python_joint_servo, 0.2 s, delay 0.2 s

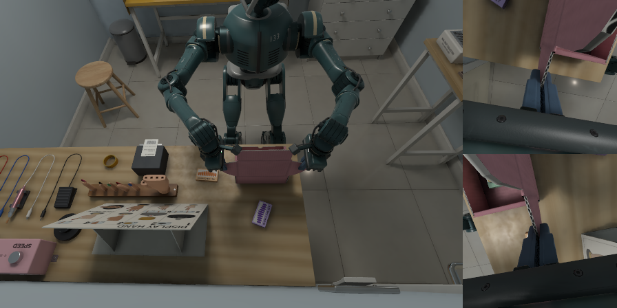R joints 91 22 -73 55 -89 98 -55, 602 -142 161, 1 22 -98, 100 -1 0, 3. L joints 88 18 -65 52 -97 102 -58, 605 133 160, 0 -19 -98, -100 3 0, 2. Torso joints 263. Base. Camera 968 -73 892, -49 -5 -87, -1 100 -5
right.servo_j([1.593, 0.380, -1.277, 0.964, -1.548, 1.705, -0.958])
right.gripper.move(0.003)
left.servo_j([1.541, 0.308, -1.137, 0.909, -1.696, 1.784, -1.005])
left.gripper.move(0.002)
torso.move(0.263)
base.move(0.000, 0.000, 0.000)

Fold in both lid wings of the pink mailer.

right.servo_j([1.589, 0.401, -1.276, 1.013, -1.552, 1.694, -0.863])
right.gripper.move(0.000)
left.servo_j([1.532, 0.329, -1.132, 0.958, -1.698, 1.778, -0.912])
left.gripper.move(0.000)
